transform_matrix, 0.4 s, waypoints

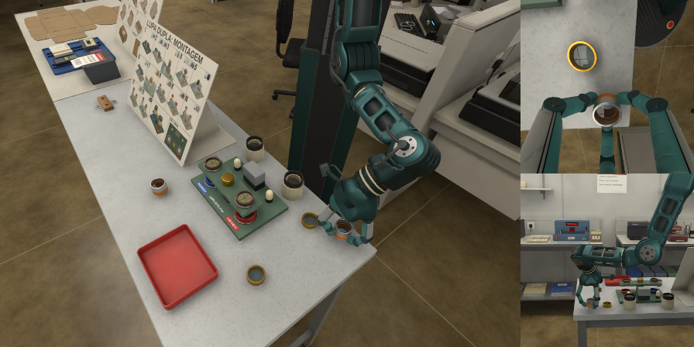R 418 134 29, 0 0 -100, -41 91 0, 34, tips 0 -25 152, 22 13 152, -22 13 152. Base. Camera 818 76 588, -65 -23 -73, -35 94 1
matrix: -0.910 -0.414 0.000 0.418 -0.414 0.910 -0.003 0.134 0.001 -0.002 -1.000 0.029; gripper: 0.034; thumb: 0.000 -0.025 0.152; index: 0.022 0.013 0.152; middle: -0.022 0.013 0.152
base: 0.000 0.000 0.000

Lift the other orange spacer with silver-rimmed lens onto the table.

matrix: -0.911 -0.413 0.003 0.419 -0.413 0.911 0.003 0.135 -0.004 0.001 -1.000 0.015; gripper: 0.036; thumb: 0.000 -0.027 0.152; index: 0.023 0.013 0.152; middle: -0.023 0.013 0.152
